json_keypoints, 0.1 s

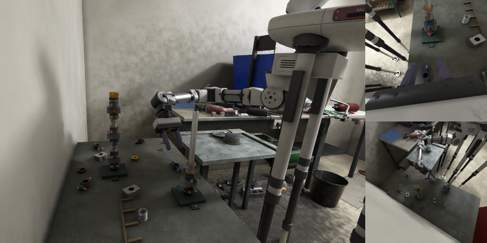R 435 408 871, -70 14 -70, 20 98 0, 46. Base. Camera -127 906 1167, 70 -67 -25, -67 -74 8
{"arm": {"points": [518.9, 391.3, 955.1, 428.2, 375.6, 871.4, 441.0, 440.4, 871.4]}, "base": [0.0, 0.0, 0.000]}

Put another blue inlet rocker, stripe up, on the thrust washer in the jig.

{"arm": {"points": [548.9, 389.8, 928.0, 461.3, 363.9, 843.5, 466.8, 429.7, 843.4]}, "base": [0.0, 0.1, 0.000]}
